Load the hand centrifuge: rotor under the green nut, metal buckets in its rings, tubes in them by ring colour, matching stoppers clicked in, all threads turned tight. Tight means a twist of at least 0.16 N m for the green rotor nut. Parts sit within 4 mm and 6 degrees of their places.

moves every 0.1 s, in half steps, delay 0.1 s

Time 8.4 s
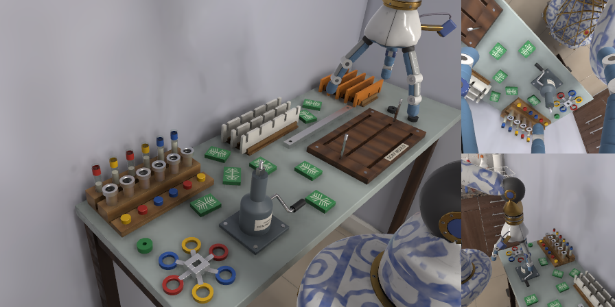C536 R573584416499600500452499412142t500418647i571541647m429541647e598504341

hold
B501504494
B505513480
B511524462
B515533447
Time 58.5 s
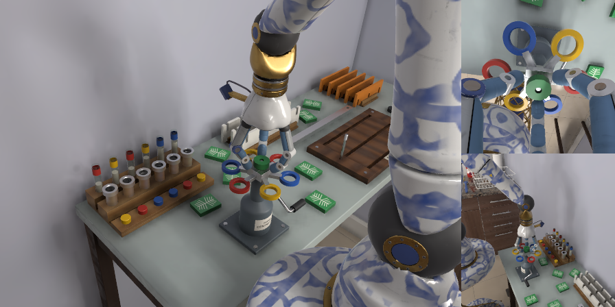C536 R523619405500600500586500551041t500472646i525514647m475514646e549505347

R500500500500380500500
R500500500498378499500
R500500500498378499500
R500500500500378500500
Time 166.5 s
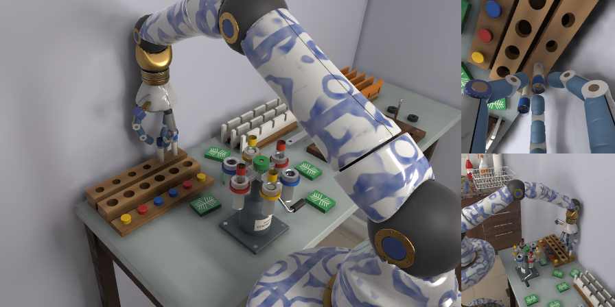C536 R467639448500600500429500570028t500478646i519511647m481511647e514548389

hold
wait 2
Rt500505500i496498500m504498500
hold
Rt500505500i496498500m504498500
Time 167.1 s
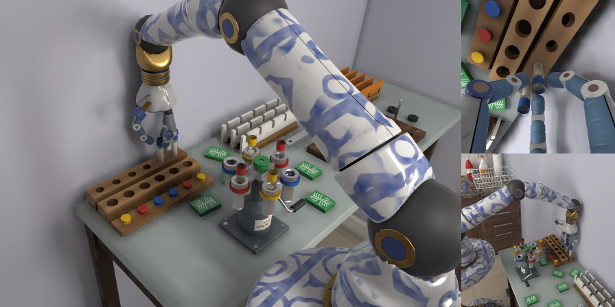C536 R467639448500600500429500570022t500482647i517510647m483510647e514548389

Rt500505500i496497500m504498500
Rt500505500i496497500m504498500
Rt500505500i496497500m504497500
Rt500501499i499499499m501499499
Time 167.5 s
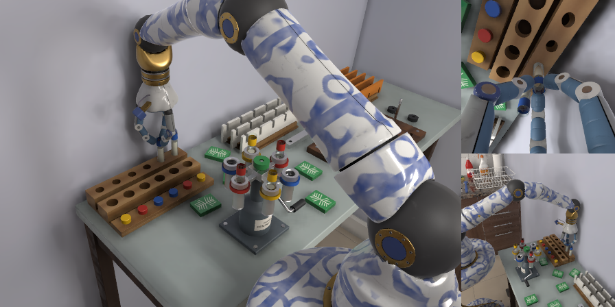C536 R467639448500600500429500570015t500486647i514508647m486508647e514548389

Rt500503498i495497497m505497497
Rt500507496i491495494m509495494
Rt500509496i489494494m511493494
R500490500
R500472500m510494495
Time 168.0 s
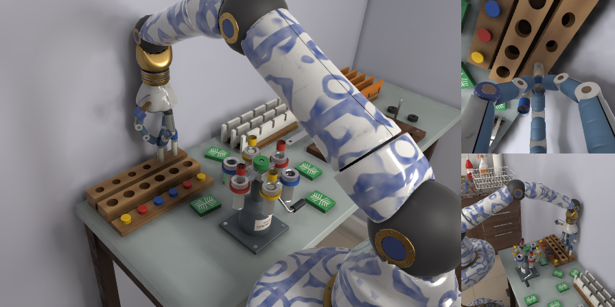C536 R467639448500600500429500570012t500487646i512507646m487507646e514547389

R500448500
R502428501
R508414496
R517404489
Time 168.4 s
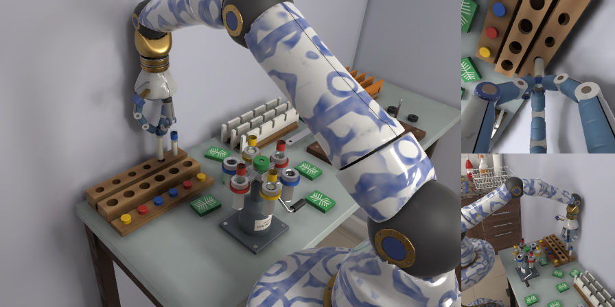C536 R467629448500600500429500570012t500487646i512507646m487508646e516544387

R529404479
R543414469
R558426460
R569440451
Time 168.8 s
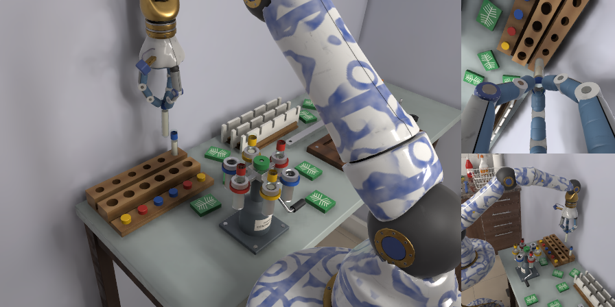C536 R473610444499600500429499570012t500487646i512507646m487508646e522532381

R578452446
R580458445
R581462443
R581464443
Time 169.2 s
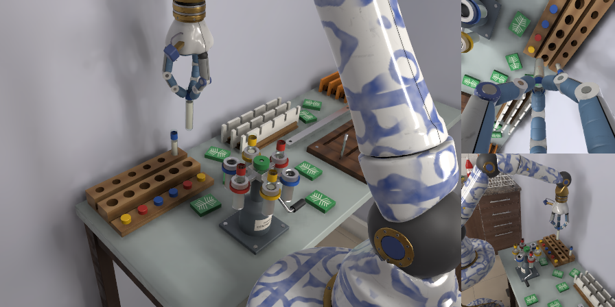C536 R490598432499600500429499570012t500487646i512507646m487508646e537514365

R583462443
R583462443
R581462443
R580462445
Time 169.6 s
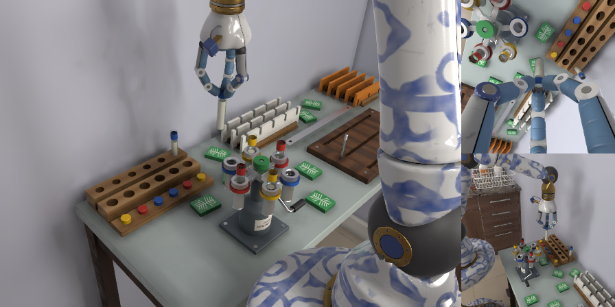C536 R506591422499600501429499570012t500487646i512507646m487508646e547507355

R583464443
R583464443
R581478443
R580500445
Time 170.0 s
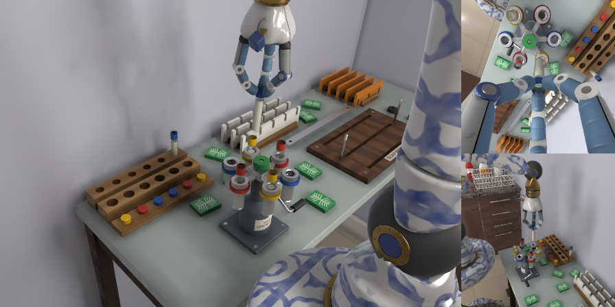C536 R523583410499600501429499570012t500487646i512507646m487508646e560503339

R568528455
R543552471t500508496i491494496m510493495
R520560486
R508548495
